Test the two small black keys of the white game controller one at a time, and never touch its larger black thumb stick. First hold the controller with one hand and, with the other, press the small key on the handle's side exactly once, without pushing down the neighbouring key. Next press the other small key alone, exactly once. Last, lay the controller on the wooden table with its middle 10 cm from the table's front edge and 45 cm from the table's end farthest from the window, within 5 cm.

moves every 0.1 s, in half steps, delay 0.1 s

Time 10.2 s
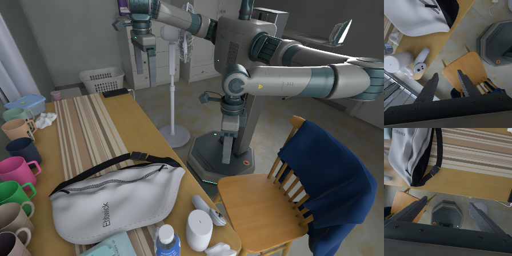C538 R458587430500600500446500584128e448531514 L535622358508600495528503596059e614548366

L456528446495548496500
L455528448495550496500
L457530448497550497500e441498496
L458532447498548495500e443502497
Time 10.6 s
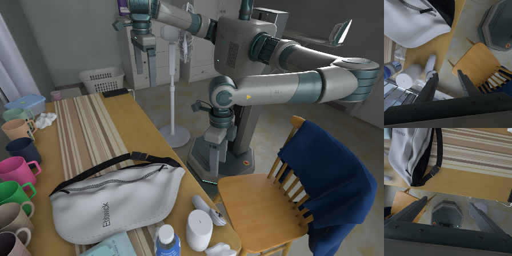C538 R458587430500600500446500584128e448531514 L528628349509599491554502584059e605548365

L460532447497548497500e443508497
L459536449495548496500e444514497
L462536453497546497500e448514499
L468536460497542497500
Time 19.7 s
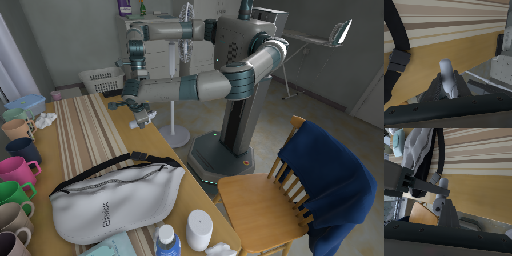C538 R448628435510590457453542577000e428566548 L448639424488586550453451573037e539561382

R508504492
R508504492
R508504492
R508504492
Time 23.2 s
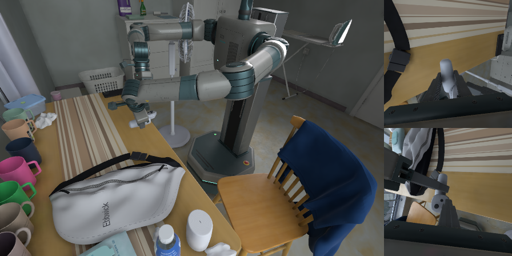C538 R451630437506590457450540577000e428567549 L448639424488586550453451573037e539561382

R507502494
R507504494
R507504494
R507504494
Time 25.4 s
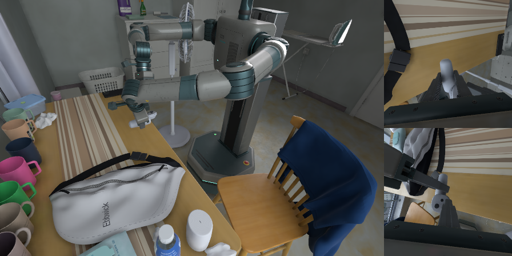C538 R451629438505590457449539576000e428567550 L448639424488586550454451574037e538561382

hold
hold
R493486516 L499500506498500499500
R485474535 L495502511495498496500
R479460563 L487508519491496492500
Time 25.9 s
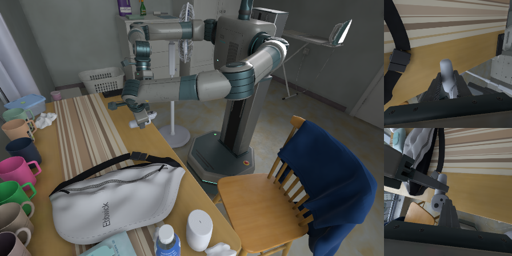C538 R450628439505590457449539576000e428566552 L448639424489586550454451574037e538561382

R481454588 L479512528486494487500
R493454606 L470520539479492482500
R505460613500500500540e492476602 L461524548476490481500
R516466608502500501540 L457528553473488477500
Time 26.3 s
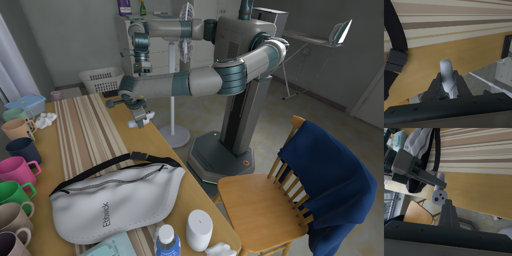C538 R448621453504590456449540576000e426563568 L444642429494591542447462576037e528559390

R519474596502500501540 L454530554471488476500
R518482573503500499540 L456532555469488476500
R512488551501500498540 L454534554469488476500
R509492528501500498540 L458540551471488476500
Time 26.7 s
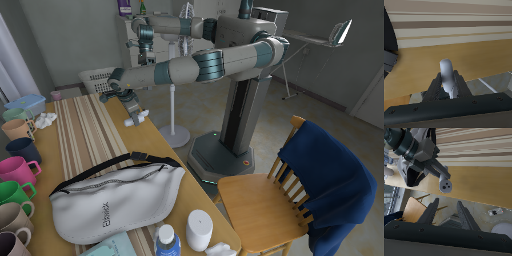C538 R450617468504590457449539576082e426560580 L436648438505596527438482577037e511558408

R508496512500500500540 L465546546476488481500
R505498504502500501518 L477550533481492487500
L487548519488496493500
L496538509
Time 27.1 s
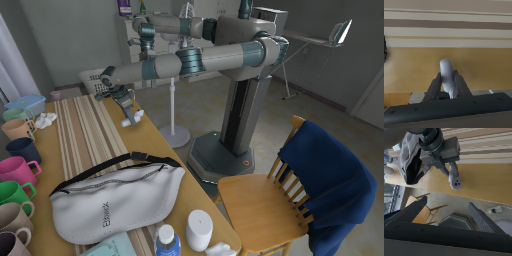C538 R450616471504590457449539577128e426560581 L430656445515598514433500574037e501566426

L500526504
L502514501
R503498499
hold
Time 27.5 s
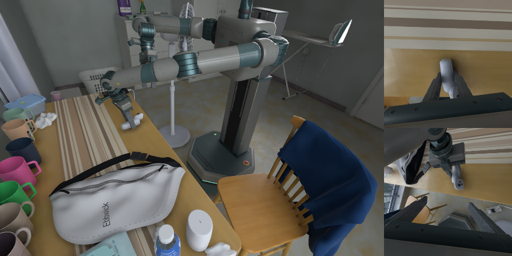C538 R450616471504590457449539577128e426560581 L429660445516598513432502574037e500569428

hold
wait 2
R503498497
hold
hold
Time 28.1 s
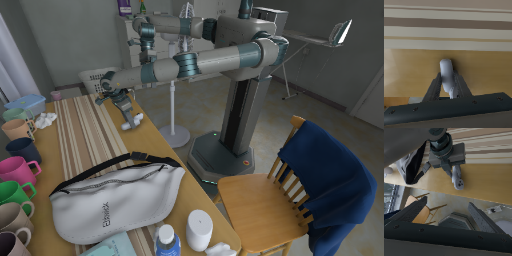C538 R451616470504590457449539577128e426560581 L429660445516598513432501574037e500569429

hold
L504496500
hold
R503498499
hold
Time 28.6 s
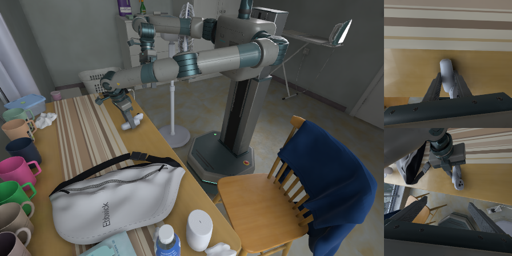C538 R450616470504590457449539577128e426560581 L429660446516598513432501574037e500569428

L503498499500500500523
hold
hold
hold
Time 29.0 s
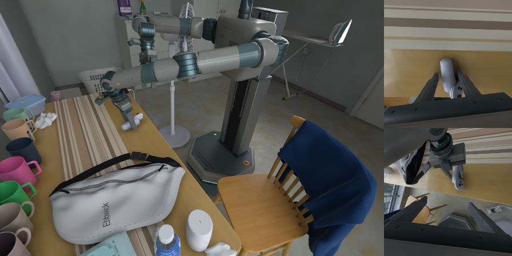C538 R450616470504590457449539577128e426560581 L429660445516598513432502574060e500569429

hold
L503488499
L501474498
L496446494
L493420490
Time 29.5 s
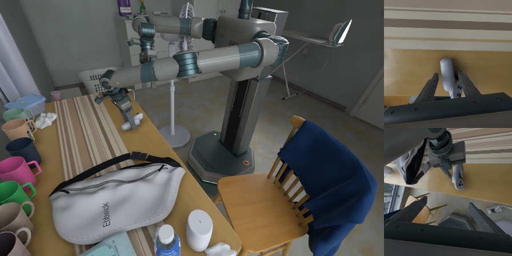C538 R450616470504590457449539577128e426560581 L428657445516598513432502574060e500567428

L497398488
L506386487e505434489
L519390491e512428477
L530400491
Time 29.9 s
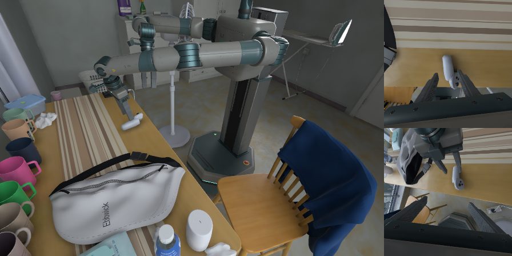C538 R450616470504590457449539577128e426560581 L428640443516598512432501574060e501556425

L532424497
L528446497
L518470499
L511484500
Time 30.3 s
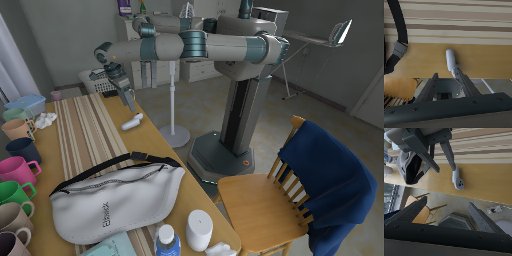C538 R451616470504590457449539577128e426560581 L432629442516598512432502574060e505548420

hold
hold
hold
hold
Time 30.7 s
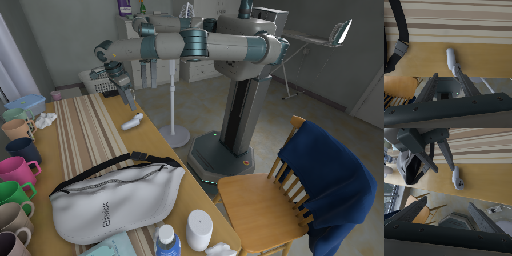C538 R450616470504590457449539577128e426560581 L432629443516598513432502574060e505547419

L503498499
hold
hold
hold
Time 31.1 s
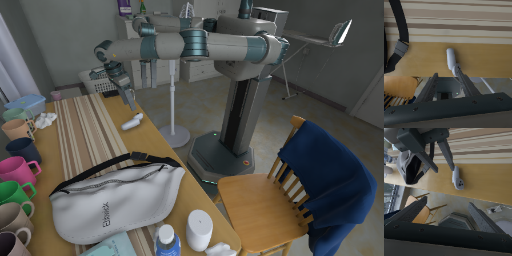C538 R450616470504590457449539577128e426560581 L432629443516598513432502574060e505547420

hold
hold
hold
hold
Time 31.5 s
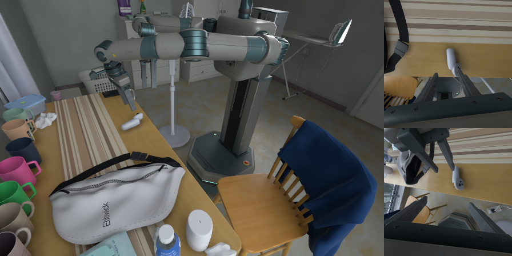C538 R450616470504590457449539577128e426560581 L432629443516598513432502574060e505547420

done
